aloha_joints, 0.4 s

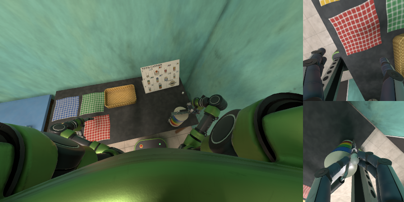R joints 41 -14 128 42 -107 106, 336 -347 291, 0 0 -100, -67 -74 0, 19, tips 0 -19 146, 12 17 146, -12 17 146. L joints 61 -10 114 40 -95 105, 298 471 229, 0 0 -100, 94 -35 0, 126, tips 0 75 145, 12 -74 147, -12 -74 147. Torso joints 843. Base. Camera 93 -6 1027, 43 -5 -90, -11 -99 0
[1.070, -0.176, 1.983, 0.694, -1.658, 1.835, 1.00, 0.000, 0.075, 0.145, 0.012, -0.074, 0.147, -0.012, -0.074, 0.147, 0.711, -0.248, 2.232, 0.735, -1.868, 1.856, 0.15, 0.000, -0.019, 0.146, 0.012, 0.017, 0.146, -0.012, 0.017, 0.146, 0.843, 0.000, 0.000, 0.000]

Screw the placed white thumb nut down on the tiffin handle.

[1.070, -0.176, 1.983, 0.694, -1.658, 1.835, 1.00, 0.000, 0.075, 0.145, 0.012, -0.074, 0.147, -0.012, -0.074, 0.147, 0.708, -0.242, 2.227, 0.736, -1.881, 1.849, 0.10, 0.000, -0.014, 0.146, 0.012, 0.013, 0.146, -0.012, 0.013, 0.146, 0.843, 0.000, 0.000, 0.000]
